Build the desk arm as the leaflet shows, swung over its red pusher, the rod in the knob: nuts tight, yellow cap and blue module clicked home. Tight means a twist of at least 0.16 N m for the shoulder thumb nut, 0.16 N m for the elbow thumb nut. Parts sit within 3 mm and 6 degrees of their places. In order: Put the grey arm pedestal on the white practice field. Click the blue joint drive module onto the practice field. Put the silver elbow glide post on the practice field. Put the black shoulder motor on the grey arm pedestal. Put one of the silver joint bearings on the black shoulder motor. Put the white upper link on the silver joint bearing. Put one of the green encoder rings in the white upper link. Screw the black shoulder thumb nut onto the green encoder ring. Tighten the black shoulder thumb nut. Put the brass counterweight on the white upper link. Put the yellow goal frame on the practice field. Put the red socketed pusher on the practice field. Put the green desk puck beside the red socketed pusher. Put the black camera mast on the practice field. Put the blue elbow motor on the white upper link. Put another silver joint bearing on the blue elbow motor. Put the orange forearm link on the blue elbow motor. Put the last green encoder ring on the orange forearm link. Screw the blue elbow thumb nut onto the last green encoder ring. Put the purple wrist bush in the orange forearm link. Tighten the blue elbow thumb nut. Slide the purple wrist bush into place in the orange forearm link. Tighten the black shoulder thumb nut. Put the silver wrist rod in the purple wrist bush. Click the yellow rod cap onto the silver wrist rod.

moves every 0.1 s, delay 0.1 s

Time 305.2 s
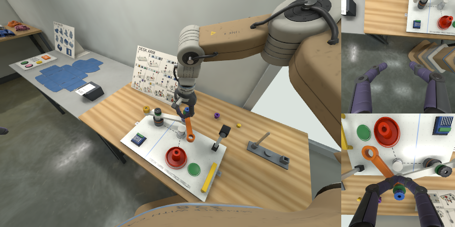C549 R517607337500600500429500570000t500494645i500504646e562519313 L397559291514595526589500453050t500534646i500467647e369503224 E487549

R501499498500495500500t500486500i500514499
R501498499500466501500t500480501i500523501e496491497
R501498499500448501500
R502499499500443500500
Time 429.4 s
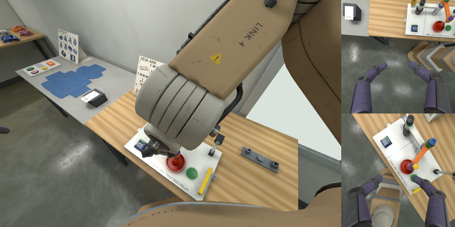C549 R497597293490596528594499534069t500457646i500543646e540501299 L397559292514595526589500453050t500534646i500467647e370503225 E487549

hold
hold
hold
hold
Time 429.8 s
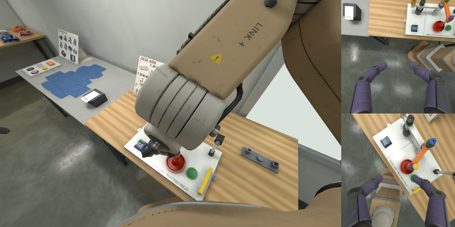C549 R497597293490596528594499534069t500457646i500543646e540501299 L397559292514595526589500453050t500534646i500467647e370503225 E487549

done
